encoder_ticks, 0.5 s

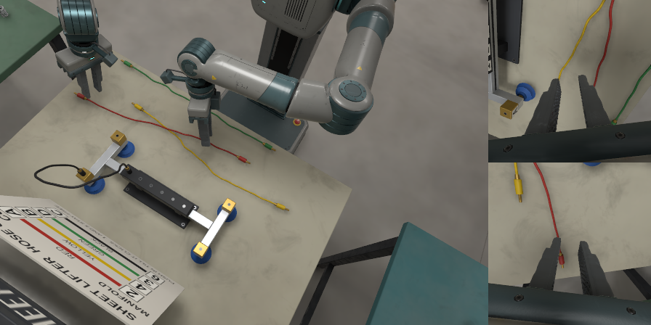R joints 107 46 -108 96 90 -83 -30, 677 -332 130, 16 -12 -98, 97 -17 18, 28. L joints 98 13 -93 96 85 -99 17, 619 31 131, 18 22 -96, -88 -40 -26, 28. Torso joints 715. Base. Camera 962 258 949, -38 -11 -92, -51 85 11
3271,2567,819,3138,3066,1108,1704,28,3163,2199,993,3142,3015,917,2241,28,715,0,0,2048

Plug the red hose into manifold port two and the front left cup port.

3242,2471,706,3101,2974,1001,1583,28,3203,2142,802,3113,3154,904,1997,28,715,0,0,2048
